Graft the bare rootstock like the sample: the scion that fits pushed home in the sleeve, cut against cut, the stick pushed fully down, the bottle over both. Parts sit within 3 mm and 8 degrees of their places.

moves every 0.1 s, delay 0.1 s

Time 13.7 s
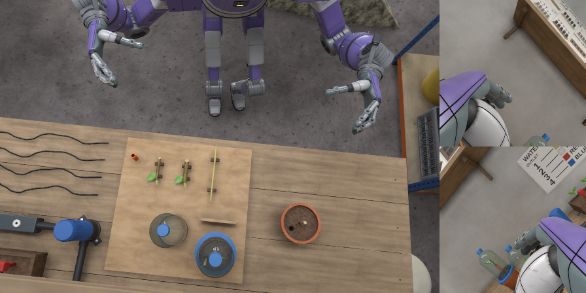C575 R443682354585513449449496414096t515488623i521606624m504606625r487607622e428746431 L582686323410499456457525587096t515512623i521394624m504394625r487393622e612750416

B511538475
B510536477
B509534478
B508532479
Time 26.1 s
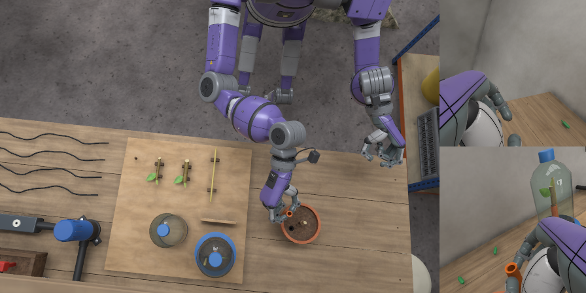C575 R550712257549565442423500436004t518533606i519558608m506545563r490543556e503718352 L608709292464557426410501544011t517471607i517435608m506456574r490460566e629746370

R525503489500493499500
R516502493500496500500
R507502497500498500500
R502501499
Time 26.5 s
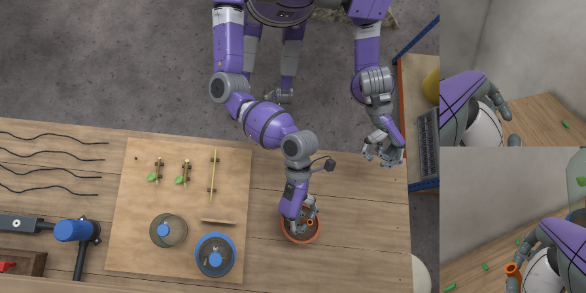C575 R561713253555565448431500428004t518533606i519558608m506545563r490543556e510714350 L608709292464557426410501544011t517471607i517435608m506456574r490460566e629746370

hold
hold
R499502500499500500500
R499504500
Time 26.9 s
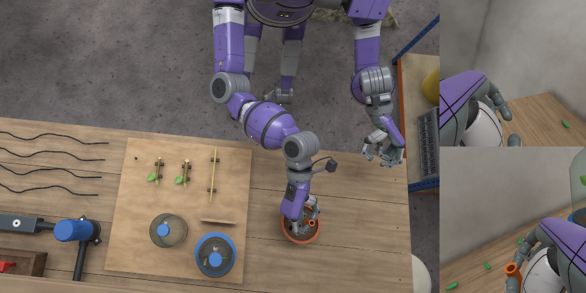C575 R562713252556565448431500427004t518533606i519558608m506545563r490543556e510714350 L608709292464557426410500544011t517471607i517435608m506456574r490460566e629746370

R500507500499499500500
R500510501
R500512501
R500512500
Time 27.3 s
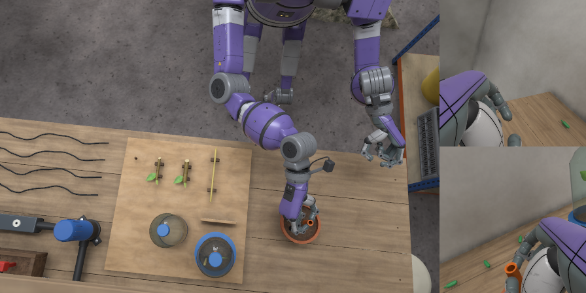C575 R562717253556564448432500427004t518533606i519558608m506545563r490543556e509716351 L608709292464557426410500544011t517471607i517435608m506456574r490460566e629746370

R500513500
R499513501
R499509500
R500505500
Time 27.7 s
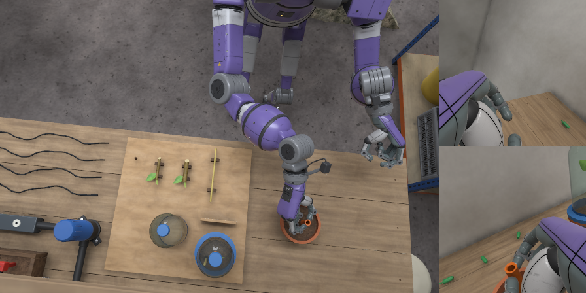C575 R562722253556564447432499427004t518533606i519558608m506545563r490543556e509719353 L608709292464557426410500544011t517471607i517435608m506456574r490460566e629746370

R500503500
hold
hold
hold
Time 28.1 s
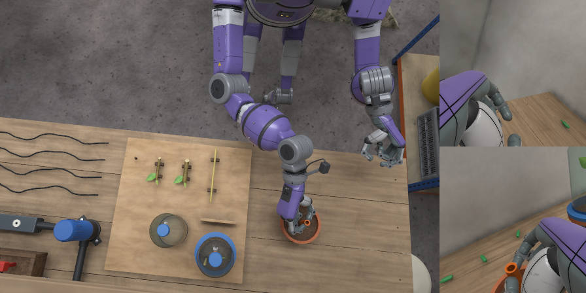C575 R562723253556564447432499427004t518533606i519558608m506545563r490543556e509720353 L608709292464557426410501544011t517471607i517435608m506456574r490460566e629746370

Rt500503499i501494497
Rt500501500i500498499
Rt500499500i500501500
Rt500498500
Rt500498500i500502500
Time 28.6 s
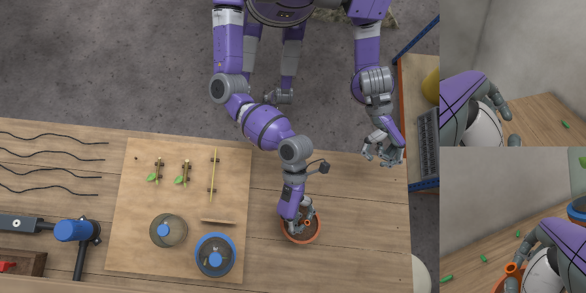C575 R562723253556564447432499427005t518532607i519560608m506545563r490543556e509720353 L608709292464557426410501544011t517471607i517435608m506456574r490460566e629746370

Rt500497501i500502500
Rt499494500i499508499m500499502r500499502
Rt499494500m500499505r500499505
Rt499498499m500498507r500499505
Ri499501500m500499507r500499505
